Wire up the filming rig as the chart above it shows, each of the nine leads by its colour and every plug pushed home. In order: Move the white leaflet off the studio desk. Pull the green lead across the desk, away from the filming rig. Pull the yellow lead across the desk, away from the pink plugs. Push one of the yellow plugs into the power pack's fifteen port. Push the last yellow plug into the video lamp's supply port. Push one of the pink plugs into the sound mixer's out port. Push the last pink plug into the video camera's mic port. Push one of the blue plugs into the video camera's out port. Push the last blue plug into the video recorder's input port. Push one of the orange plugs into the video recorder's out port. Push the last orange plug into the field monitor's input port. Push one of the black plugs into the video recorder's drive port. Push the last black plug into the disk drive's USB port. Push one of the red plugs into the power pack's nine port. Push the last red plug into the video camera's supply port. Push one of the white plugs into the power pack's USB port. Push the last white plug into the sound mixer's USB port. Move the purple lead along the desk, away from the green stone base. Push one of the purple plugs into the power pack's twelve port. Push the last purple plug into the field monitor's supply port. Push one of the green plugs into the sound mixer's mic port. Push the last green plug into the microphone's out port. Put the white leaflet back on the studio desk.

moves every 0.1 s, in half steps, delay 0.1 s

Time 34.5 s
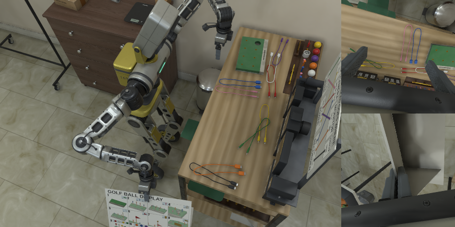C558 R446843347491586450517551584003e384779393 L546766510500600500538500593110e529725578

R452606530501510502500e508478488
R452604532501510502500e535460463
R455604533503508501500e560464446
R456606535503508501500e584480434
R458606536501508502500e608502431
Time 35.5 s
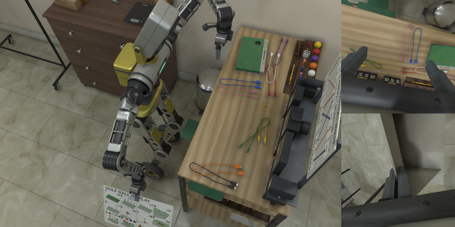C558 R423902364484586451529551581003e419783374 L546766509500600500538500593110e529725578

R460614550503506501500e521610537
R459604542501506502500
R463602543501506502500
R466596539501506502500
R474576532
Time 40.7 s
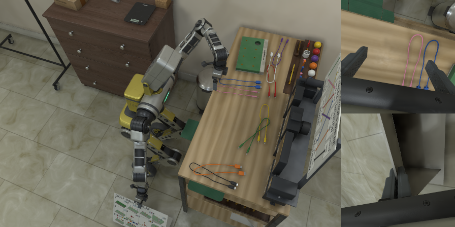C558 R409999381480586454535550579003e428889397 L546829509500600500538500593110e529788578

R500510500
R500508500
R500508500
R500510500
R500510500
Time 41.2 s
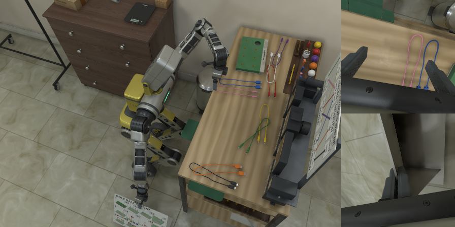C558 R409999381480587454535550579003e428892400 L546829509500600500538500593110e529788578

R500510500
R500510500
R500512500
R500500500
hold
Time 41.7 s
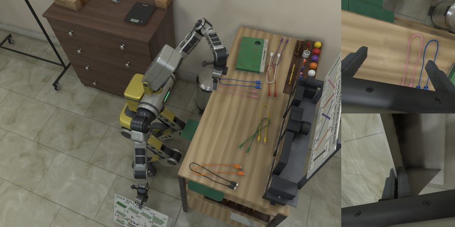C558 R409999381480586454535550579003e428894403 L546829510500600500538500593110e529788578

hold
hold
hold
hold
R499498498501500502540
R499496498501500502540
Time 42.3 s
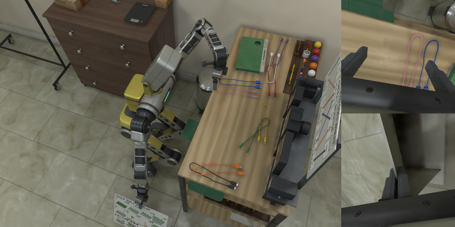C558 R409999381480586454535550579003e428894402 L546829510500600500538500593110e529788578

R500498500500500500526
R501498502
R503490507
R505478513
R508460520
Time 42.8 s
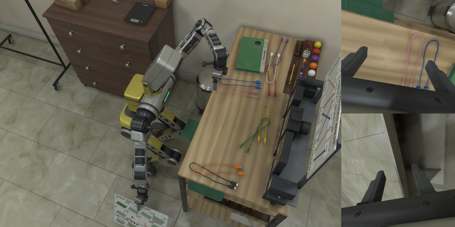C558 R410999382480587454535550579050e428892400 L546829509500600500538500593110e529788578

R511448523
R509444518
R506450510
R504470505
hold
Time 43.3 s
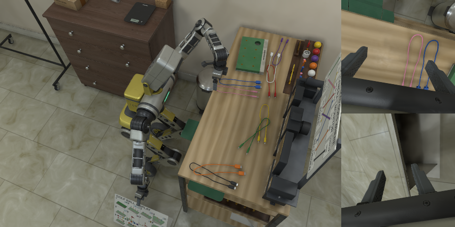C558 R412998387480587454534550579050e426882390 L546829510500600500538500593110e529788578

hold
hold
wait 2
R498496501e508498499 L500496500
R498486501e508488499 L500486500e500488500
R503474501e503476501 L500474500e500474500
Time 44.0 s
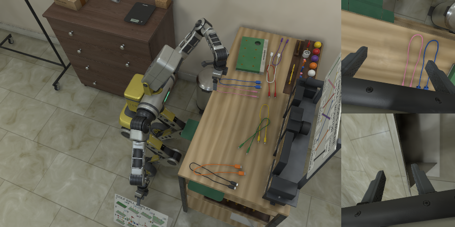C558 R412997387480587454535550579050e427881389 L546829510500600500538500593110e529788578

R500464500e498464501 L500464500e500462500
R500454500e499454496 L500454500e499456498
R499450498e498452494 L500450500e499456498
R499452498e499454496 L500452500e499458498
R500456500e499458498 L500458500e500460500
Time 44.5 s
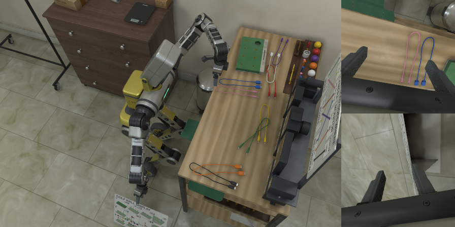C558 R412986387480587454535550579050e427870388 L546818510500600500538500593110e529778578

R500460500e500460500 L500460500e500460500
R500464500e501464502 L500464500e500460500
R500464500e501464502 L500464500e500462500
R500462500e500462500 L500462500e500462500
R500462500e501462502 L500462500e500462500
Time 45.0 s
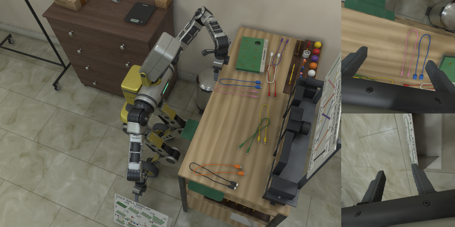C558 R412975387480587454535550579050e427859388 L546807510500600500538500593110e529767578

R500460500e500460500 L500460500e500460500
R500460500e500460500 L500460500e500460500
R500460500e500460500 L500460500e500460500
R500468500e502466506 L500468500e503462501
R500480500e504476509 L500480500e503470503
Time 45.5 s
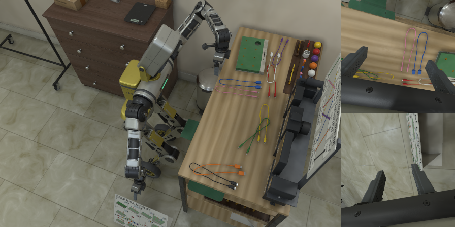C558 R412964387480587454535550579050e427848388 L546796510500600500538500593110e529756578

R500492500 L500492500
hold
hold
hold
hold
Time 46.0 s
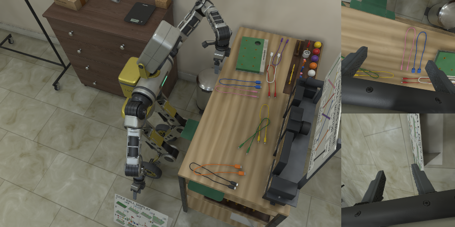C558 R412961387480587454535550579050e427845389 L546793510500600500538500593110e529752578

R507484476498496505495 L509506496500516494460
R517468446496490510500 L518512491498536490460
R524454419493484516500 L529518486498554484460
R531444404492480518500 L536524483498568479475e512516502
R537436397493478520500 L538526481501574476500e512516502
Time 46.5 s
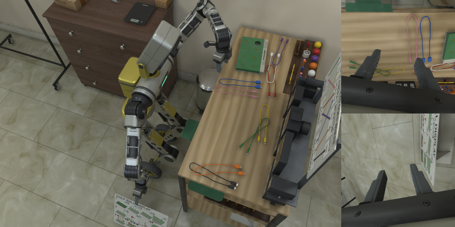C558 R416953374477583449522556580045e428839384 L551796507509600497565496576049e531754578

R542432399495478521500 L538526481503574475500e514520503
R547428406497476520500 L540526482505574474500e514522503
R551424413500474522500e486440475 L540524482509572473500e512520504
R558420423504472522500 L538524481512572470500e512518502
R565418431506470521500 L538524481513572469500e510518503
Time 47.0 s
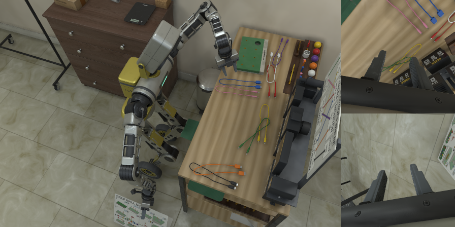C558 R429933348474577441493559580045e427823376 L562804502529595489595473516045e535759579

R575418444508464520500 L540524482518570469500e510518503
R582418457511460517500 L540524482520568468500e509516501
R591418468512456515500 L538524481523568465500
R597420479512454515500 L538524481525566464500
R600422491511450513500 L538524481528564463500
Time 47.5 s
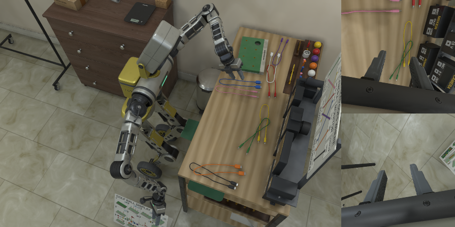C558 R452910336483579441455547576045e421808373 L572810497547586481571450450045e537764579

R603424500511448511500 L538524481530562462500
R605424510507446508500 L538522481534560461500e506504493
R605424516507446506500 L538522483536558460500
R602424524502444506500 L536520482538556459500
R601422531499444503500 L536522483539554458500
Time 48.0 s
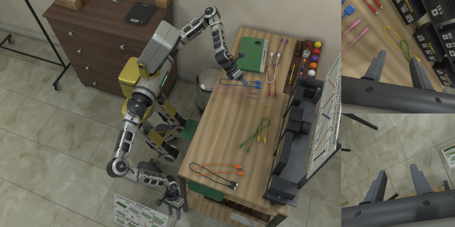C558 R480889338505583445420536547045e418802373 L583817492564573474511458410045e540767577

R598420534494444502500 L536522482541550458500
R595418540493444503500 L534520482540544460500
R593418545490442502500 L527516487532536468500e505498485
R588416549486442501500 L518512491522526479500
R582412554482444503500 L509504494511512489500
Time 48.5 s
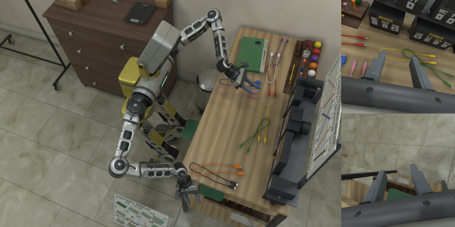C558 R506867349532580449406535496045e420800373 L592822487574559468463496407045e542768573

R577412558479444502500
R573412564477444501500
R568410568475446501500
R560408571470446501500e526482496 Le500502500
R555408573468446500500
